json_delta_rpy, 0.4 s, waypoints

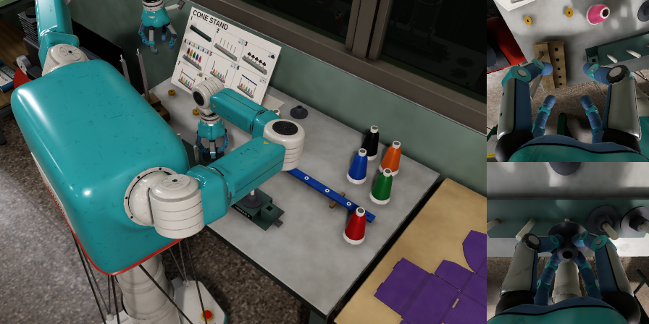R 330 68 137, 0 -1 -100, -54 -84 1, 22, tips 0 -17 122, 16 0 122, 0 18 122, -18 0 123. L 360 392 326, 1 0 -100, 66 -75 0, 58, tips 0 35 123, 35 0 123, 0 -36 123, -36 0 123. Base. Camera -171 -786 1116, 40 56 -72, 81 -59 -1

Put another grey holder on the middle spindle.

{"right": {"position": {"x": 0.6, "y": 0.0, "z": -4.6}, "rotation": {"roll": 0.1, "pitch": 0.0, "yaw": 0.0}, "grip": 0.06, "thumb": {"thumb_x": 0.0, "thumb_y": 27.1, "thumb_z": -19.0}, "index": {"index_x": -37.8, "index_y": 0.0, "index_z": -32.8}, "middle": {"middle_x": -2.0, "middle_y": -37.9, "middle_z": -31.9}, "ring": {"ring_x": 41.0, "ring_y": 0.0, "ring_z": -36.0}}, "left": {"position": {"x": 0.2, "y": 0.0, "z": -0.6}, "thumb": {"thumb_x": 0.0, "thumb_y": 0.8, "thumb_z": -0.1}, "index": {"index_x": 0.6, "index_y": 0.0, "index_z": 0.0}, "middle": {"middle_x": 0.0, "middle_y": -0.1, "middle_z": -0.1}, "ring": {"ring_x": -0.1, "ring_y": 0.0, "ring_z": -0.1}}, "base": {"forward": 0.3, "left": 0.0, "turn_left": 0.0}}
